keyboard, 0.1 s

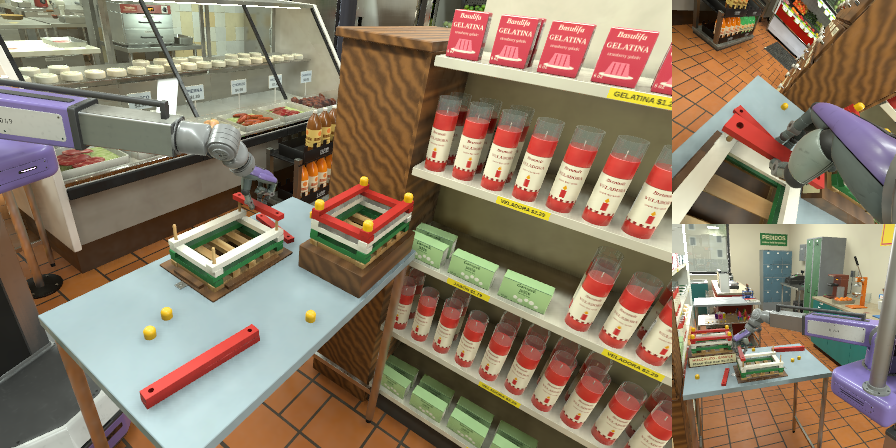R -169 523 978, 0 100 0, 63 0 78, 19, tips 15 28 122, 24 61 123, 6 63 123, -8 28 65, -17 31 57. Base. Camera 656, 5 50 86, 100 -9 0

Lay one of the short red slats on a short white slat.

> x15
